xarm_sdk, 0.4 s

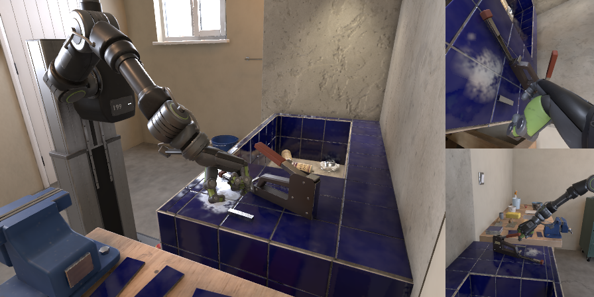R 643 -233 51, 38 -32 -87, 61 79 -3, 24, tips 18 23 97, 20 77 97, 6 50 70, -12 46 63, -26 44 58. Camera 845 -695 364, -41 84 -36, 90 43 -3
arm.set_servo_cartesian([642.5, -232.6, 51.4, -178.3, 30.1, 143.1])
arm.set_gripper_position(241)
arm.move_thumb(18.5, 23.5, 97.3)
arm.move_index(19.5, 76.9, 97.3)
arm.move_middle(6.2, 49.7, 70.5)
arm.move_ring(-12.1, 46.4, 63.2)
arm.move_little(-26.1, 44.1, 57.6)

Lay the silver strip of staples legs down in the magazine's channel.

arm.set_servo_cartesian([660.1, -221.7, 52.4, -180.2, 26.8, 158.6])
arm.set_gripper_position(254)
arm.move_thumb(18.5, 22.6, 97.2)
arm.move_index(19.3, 76.9, 97.0)
arm.move_middle(6.2, 49.9, 71.4)
arm.move_ring(-12.1, 47.0, 63.6)
arm.move_little(-26.1, 44.1, 57.4)
